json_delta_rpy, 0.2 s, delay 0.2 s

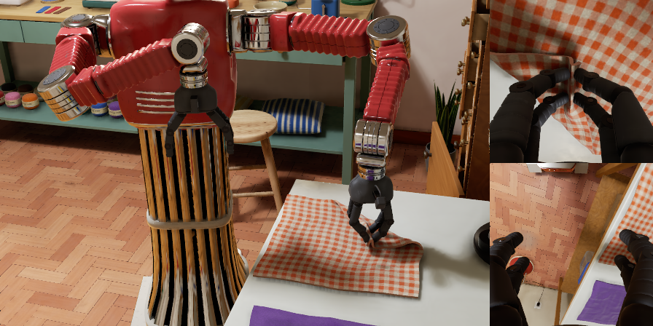R 459 103 1022, 2 1 -100, -4 100 1, 118, tips 18 -67 147, 18 67 147, -18 67 147, -18 -67 147. L 527 476 829, 1 0 -100, 9 -100 0, 2, tips 18 9 147, 18 -9 147, -18 -10 147, -18 8 148. Camera 1802 271 1699, -88 -5 -47, -3 100 -4

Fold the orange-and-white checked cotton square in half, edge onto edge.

{"right": {"position": {"x": -14.7, "y": 30.9, "z": -4.2}, "rotation": {"roll": 1.6, "pitch": -3.2, "yaw": 7.1}, "grip": 0.71, "thumb": {"thumb_x": 0.0, "thumb_y": 3.1, "thumb_z": 0.1}, "index": {"index_x": 0.0, "index_y": -7.4, "index_z": 0.0}, "middle": {"middle_x": 0.0, "middle_y": -7.4, "middle_z": 0.0}, "ring": {"ring_x": 0.0, "ring_y": 7.4, "ring_z": 0.0}}, "left": {"position": {"x": -9.1, "y": 9.7, "z": 10.6}, "rotation": {"roll": -3.1, "pitch": -0.5, "yaw": 7.3}, "grip": 0.00}}
